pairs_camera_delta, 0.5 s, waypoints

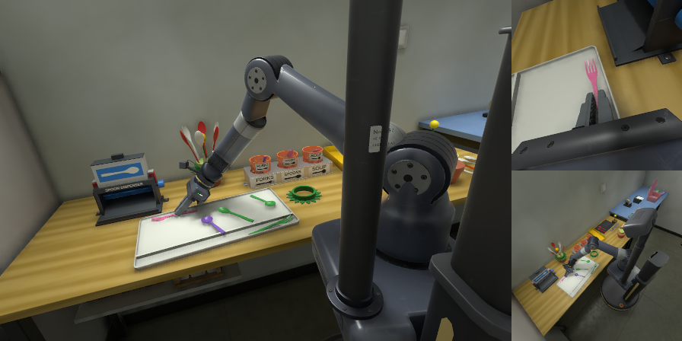R -259 136 883, -64 76 10, -29 -36 89, 8. Base. Camera 468, -9 -91 -39

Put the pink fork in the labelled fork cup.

position x=+0 y=-1 z=+0 grip=-4
